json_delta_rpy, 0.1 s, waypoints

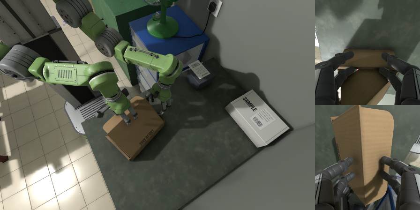R 553 173 168, 15 4 -99, -96 -23 -16, 56, tips 18 -36 147, 18 36 146, -18 35 146, -18 -36 146. L 563 327 84, 7 -30 -95, 97 23 0, 56, tips 18 36 147, 18 -36 147, -18 -36 147, -18 35 146. Base. Camera 821 137 799, -33 26 -91, 57 82 2

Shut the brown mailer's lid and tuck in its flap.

{"right": {"position": {"x": 4.9, "y": 1.1, "z": -5.4}, "rotation": {"roll": 1.0, "pitch": -4.4, "yaw": 0.0}, "grip": 0.45, "thumb": {"thumb_x": 0.1, "thumb_y": -0.3, "thumb_z": -0.8}, "index": {"index_x": 0.0, "index_y": 0.1, "index_z": 0.0}, "middle": {"middle_x": 0.0, "middle_y": 0.5, "middle_z": 0.2}, "ring": {"ring_x": 0.0, "ring_y": 0.5, "ring_z": 0.2}}, "left": {"position": {"x": -0.7, "y": -1.5, "z": -10.0}, "rotation": {"roll": 0.8, "pitch": 0.3, "yaw": 0.2}, "thumb": {"thumb_x": -0.1, "thumb_y": 0.1, "thumb_z": 0.0}, "index": {"index_x": 0.0, "index_y": 0.4, "index_z": 0.1}, "middle": {"middle_x": 0.0, "middle_y": 4.5, "middle_z": 1.0}, "ring": {"ring_x": 0.0, "ring_y": 5.7, "ring_z": 1.1}}, "base": {"forward": 0.4, "left": 0.7, "turn_left": 0.0}}
